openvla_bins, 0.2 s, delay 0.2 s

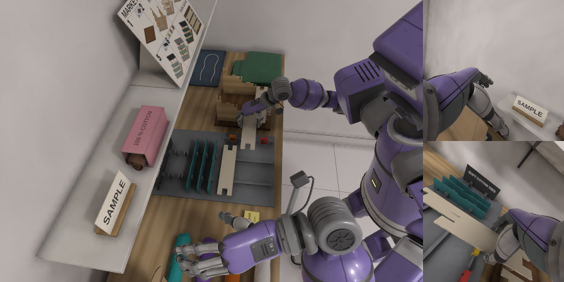R 163 -70 1210, 4 62 78, -99 -9 12, 53, tips 15 13 124, 24 81 126, 6 81 125, -10 42 56. L -14 169 519, -70 6 71, 65 -37 67, 96, tips 15 12 123, 21 -106 124, 4 -106 125, -13 -107 122. Base. Camera 1026, -5 -63 -77

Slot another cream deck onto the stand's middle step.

134 99 149 130 129 128 101 128 128 128 128 128 128 128 128 128 128 128 128 128 128 128 128 128 128 255 128 128 128 128 128 128 128 128 128 128 128 128 128 128 128
